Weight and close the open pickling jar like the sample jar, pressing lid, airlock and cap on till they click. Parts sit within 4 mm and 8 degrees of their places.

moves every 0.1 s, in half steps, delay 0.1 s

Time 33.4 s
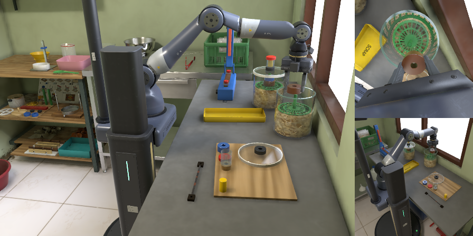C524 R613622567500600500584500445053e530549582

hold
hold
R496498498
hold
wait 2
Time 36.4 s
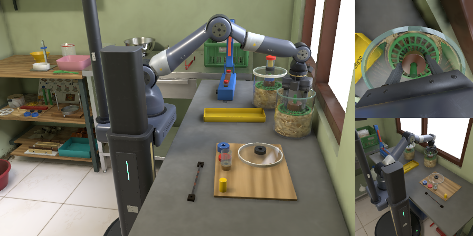C524 R618644575501600500584500445072e538559585

R498490501
R498470501
R498444501
R497412500
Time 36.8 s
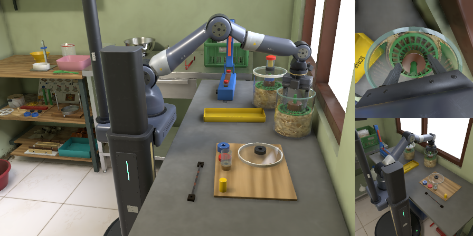C524 R618640575501600500584500445072e536557585

R490400497
R474410490
R453438479
R423466463
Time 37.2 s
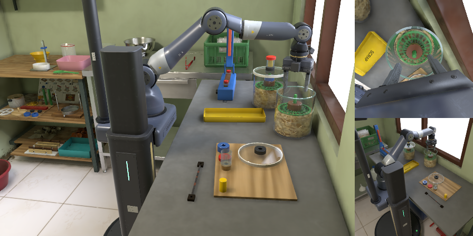C524 R615620573501600500584499445072e529547585

R399492452
R390512447
R391528448
R391538448500500503500
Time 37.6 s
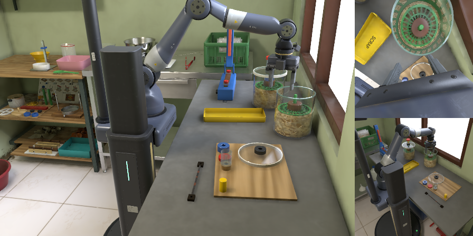C524 R593620563501600500584499445072e513533581

R391546448
R395552450
R397554453
R400558454
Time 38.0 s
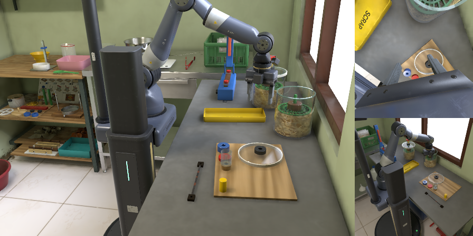C524 R570631551500600500584500445072e502527577

R403562454
R406568454
R415570460
R426568467
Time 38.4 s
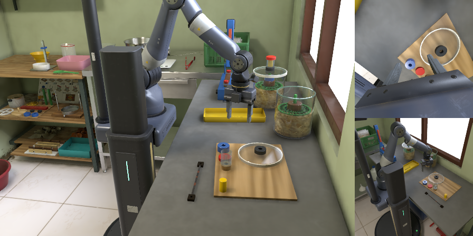C524 R549646541500600500584500446072e498526570

R442560474
R464544483
R481528492
R493512498
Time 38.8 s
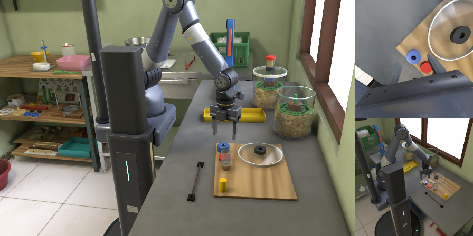C524 R538657536500600500584500446072e500529564

R498502501
hold
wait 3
R501500502
R502500503
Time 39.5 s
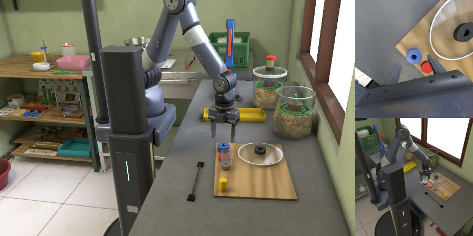C524 R538658536500600500584500446072e500529564

hold
hold
R501514502499500498489
R502530503
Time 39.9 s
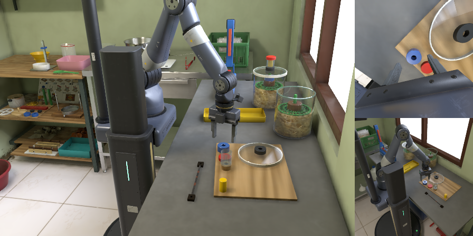C524 R538660536500600500584500446068e501530564

R500538503
R500540503
R498532501
R500520500500500500475
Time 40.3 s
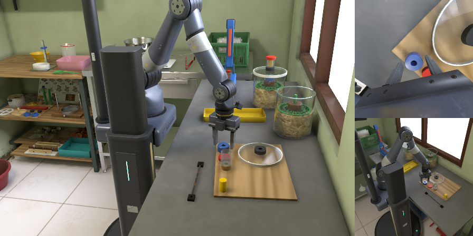C524 R538667536500600500584500446061e505534561

hold
hold
hold
R502476503
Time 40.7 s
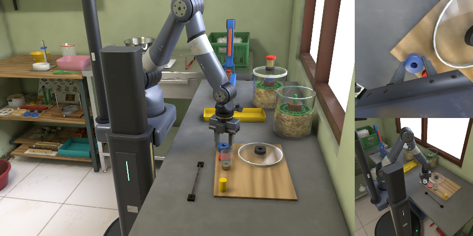C524 R538669536500600500584500446046e507535560

R511452507
R531430517
R552416525
R570410531
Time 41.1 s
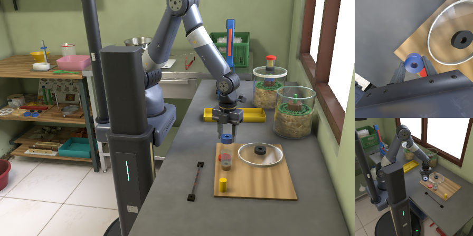C524 R545655539500600499584500445046e502529567

R580410534
R585416538
R589422539
R592430540
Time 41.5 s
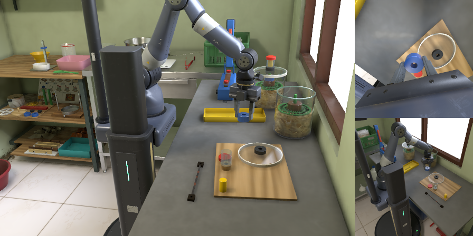C524 R561638546500600499584500445046e501527574

R598434541
R600444544
R604452546
R610464546
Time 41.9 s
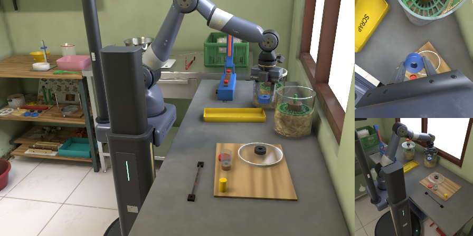C524 R586624556500600500584500445046e511532579

R610474546
R600488544
R585500538
R562506528
